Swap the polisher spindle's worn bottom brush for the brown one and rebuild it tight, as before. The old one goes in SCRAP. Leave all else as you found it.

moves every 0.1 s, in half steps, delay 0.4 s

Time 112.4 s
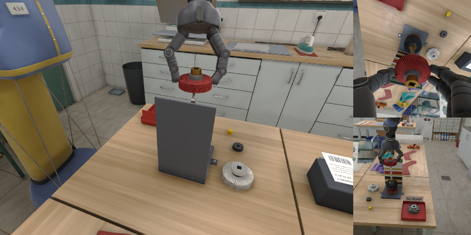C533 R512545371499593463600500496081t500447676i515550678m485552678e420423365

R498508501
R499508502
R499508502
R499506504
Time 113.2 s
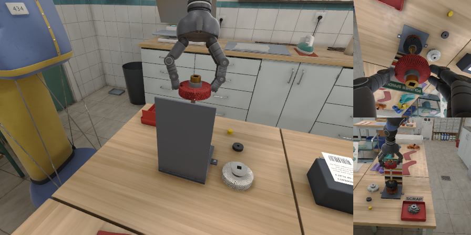C533 R513550371499593463600500496081t500447676i515550678m485552678e422426365

R497508503
R499508504e509510505
R499508502e509510505
R497506503
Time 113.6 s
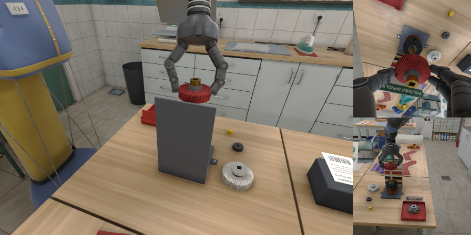C533 R512553371499593463600500496081t500447676i515550678m485552678e422428364

R499504504
R499500502
hold
hold
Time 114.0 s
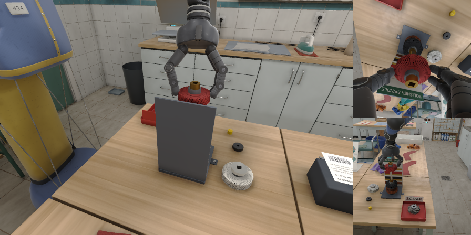C533 R512555371498593463600500496081t500447676i515550678m485551678e423428365

R499510504
R499526504500498500500
R499536502
R498540501
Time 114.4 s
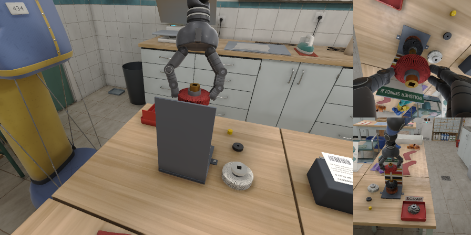C533 R512556371498593463600500496081t500447676i515550678m485551678e423429364

R498550501e518536501
R498556501e520538504
R499548504
R497538503
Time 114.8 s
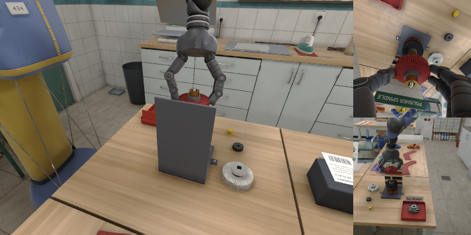C533 R512562371499593463600500497081t500446676i515550678m485551678e425434363

R497524503
R498516501t500511500i500492500m500491500e509530490
Rt500504500i500497500m500497500e505524489
R497496503t500499500i500501500m500501500
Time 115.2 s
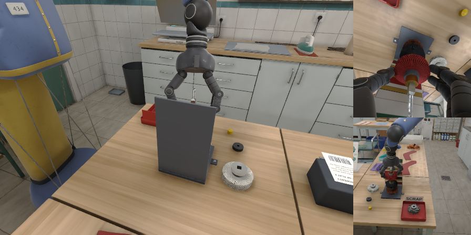C533 R513574371498593463600500497081t500446676i515550678m485551678e428440364

Rt500498500i500502500m500502500
Rt500497500i500503500m500503500
Rt500496500i500504500m500504500
R499496502t500493500i500509500m500507500
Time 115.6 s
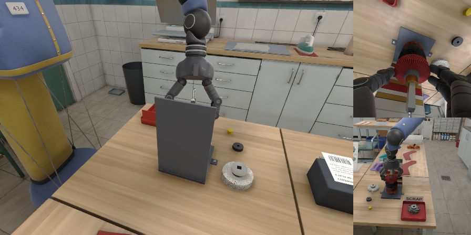C533 R512577371499593463600500497083t500446676i515550678m485552678e429443362

Rt500495500i500507500
hold
R499494504
R498482514i500501500
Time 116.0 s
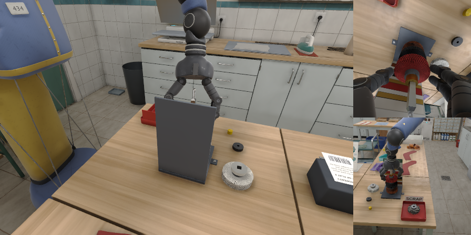C533 R512577371499593463600500497091t500442676i515554678m485555678e429442362

R501468527
R504450543
R511438549
R528444539504502501500e510486536
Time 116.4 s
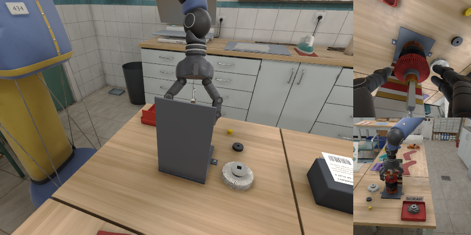C533 R512576372499593463600500497100t500438676i515560678m485560678e429442362

R550460523508502500500e519504537
R576476505511500499500e527526535
R591488493513500499500e535544537
R595498481515500498500e541556539
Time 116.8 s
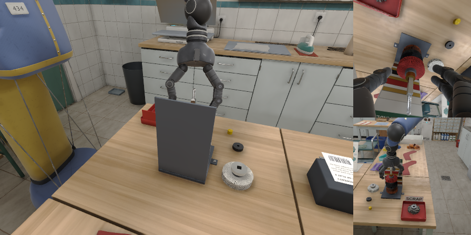C533 R514566380499593464600500497100t500438676i515560678m485560678e429437368

R589508471516500496500e539566532
R569526455516500496500e531572515
R548544441516500496500
R526560432516500496500e513588468
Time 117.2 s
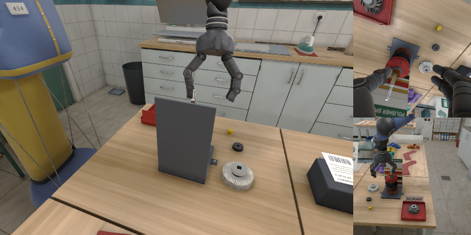C533 R532562381498596472600501496100t500438676i515560678m485560678e435443376

R508568427514500496500e506592452
R499572425513502498500e499584454
R496570426513502498500e502586465
R496566432513500498500e503590474
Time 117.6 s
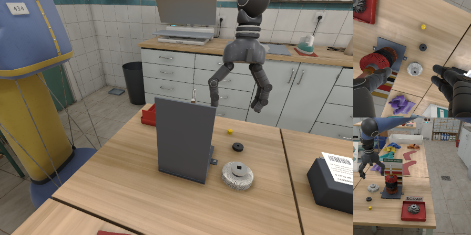C533 R546569371498599485600501496100t500438676i515560678m485560678e440458376

R496564443511500497500e506590487
R494552463507500498500e506568500
R496538484
R498516499
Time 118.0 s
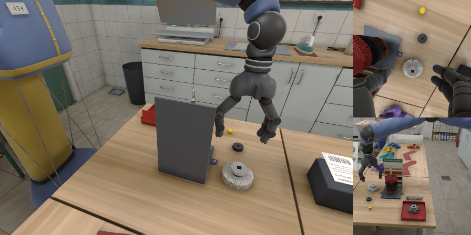C533 R548585355499600495600501495100t500438676i515560678m485560678e440475366

hold
R495496503
hold
hold
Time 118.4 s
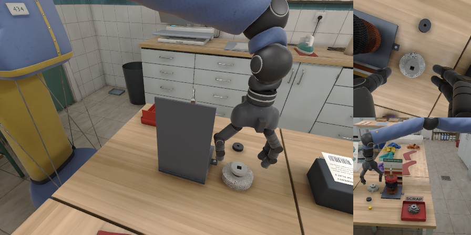C533 R548596347500600500600500495100t500438676i515560678m485560678e440483365

hold
R495496505
hold
hold
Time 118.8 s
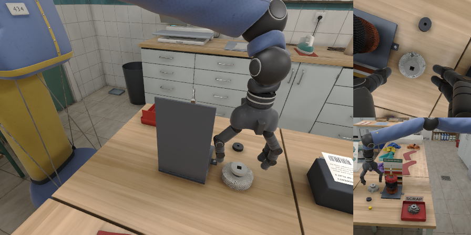C533 R548596347500600500600500495100t500438676i515560678m485560678e440483365

hold
R493512502
R493528502
R494544500
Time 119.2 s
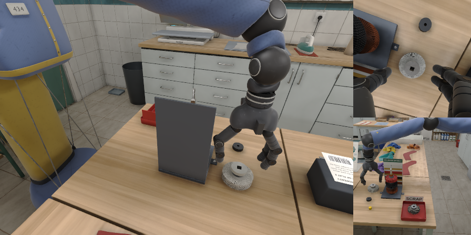C533 R548596348500600500600500495100t500438676i515560678m485560678e439482364

R495548503t500501500i500499500e514566523
R495544505t500505500i500497500m500497500e512562524
R495532503t500504500
R495516503t500500501i500499500m500500499
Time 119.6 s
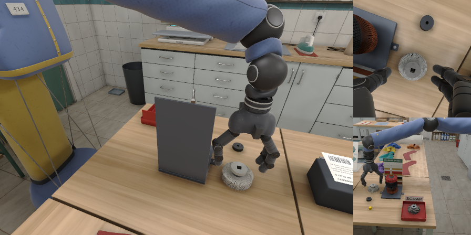C533 R547602347500600500600500495100t500438676i515560678m485560678e440487365

R493506502t500503500i500497500m500498500
Rt500501500m500497500
R495498503t500502500
Rt500506500i500494500m500494500
